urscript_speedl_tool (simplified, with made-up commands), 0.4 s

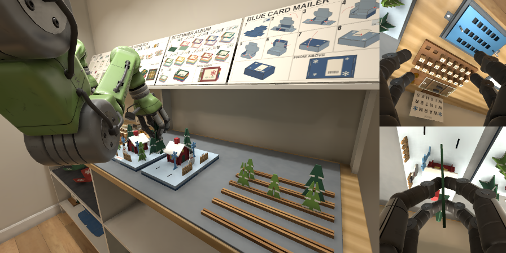R -114 188 598, 28 93 24, -88 15 46, 0, tips 18 -5 146, 18 7 146, -18 5 145, -18 -4 145. L -482 113 860, 0 98 21, -99 -2 11, 85, tips 18 50 147, 18 -51 146, -18 -51 146, -18 51 146. Base. Camera 348, -1 27 96, 100 5 0

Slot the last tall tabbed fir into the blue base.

right: speedl(in_tool([0.047, 0.056, 0.108, 0.16, -0.09, 0.38]), a=5)
right: rq_move(255)
right: set_thumb([0.000, 0.000, 0.000])
right: set_index([0.000, 0.000, 0.000])
right: set_middle([0.000, 0.000, 0.000])
right: set_ring([0.000, 0.000, 0.000])
left: speedl(in_tool([0.000, 0.000, 0.000, 0.00, 0.00, 0.00]), a=5)
left: rq_move(84)
left: set_thumb([0.000, 0.000, 0.000])
left: set_index([0.000, 0.000, 0.000])
left: set_middle([0.000, 0.000, 0.000])
left: set_ring([0.000, 0.000, 0.000])
set_base([0.000, 0.000, 0.000])
